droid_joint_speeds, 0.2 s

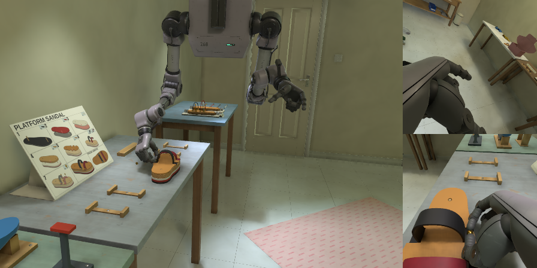R joints -28 8 106 33 -42 12, 305 -221 43, 0 54 -84, 97 -19 -12, 0, tips 16 38 107, 22 59 109, 5 44 71, -11 40 63, -27 38 57. L joints -22 -7 139 -25 -58 101, 408 310 351, 84 -29 -45, -22 -95 20, 71, tips 15 12 123, 26 -104 124, 5 -43 74, -11 -40 66, -27 -37 59. Torso joints 626. Base. Camera 1528 238 526, -95 -20 -26, -21 98 3

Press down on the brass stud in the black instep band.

[-0.04, 0.04, 0.21, -0.08, -0.13, 0.15, 1.00, -0.001, -0.022, 0.001, 0.000, 0.020, 0.004, 0.000, 0.000, 0.000, 0.000, 0.000, 0.000, 0.000, 0.000, 0.000, 0.01, -0.01, -0.01, 0.00, 0.00, -0.01, 0.26, 0.000, 0.000, 0.000, 0.000, 0.000, 0.000, 0.000, 0.000, 0.000, 0.000, 0.000, 0.000, 0.000, 0.000, 0.000, 0.001, 0.000, 0.000, 0.00]
